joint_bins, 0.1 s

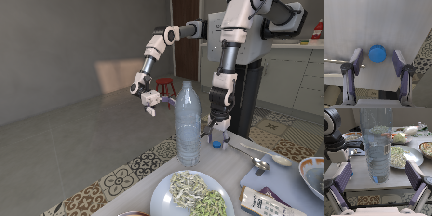R joints 95 -11 55 97 -78 -141, 670 79 185, 4 99 -11, 100 -4 -1, 96. L joints 111 -3 99 6 -11 5, 529 229 18, 0 0 -100, 13 -99 0, 57. Torso joints 672. Camera 991 507 469, -51 -72 -46, -78 62 -9

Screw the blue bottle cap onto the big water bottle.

128 128 128 128 128 128 255 128 128 128 128 128 128 151 128
